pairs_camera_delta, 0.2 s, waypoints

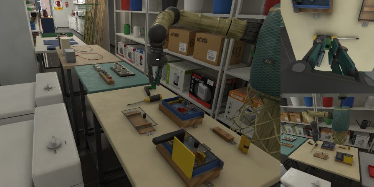R 73 -64 980, -3 92 40, -98 4 -18, 18. Camera 452, 2 -92 -40

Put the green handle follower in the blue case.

position x=+26 y=+16 z=-35 rotation rx=-0.8 ry=+20.4 rz=+8.5 grip=-18
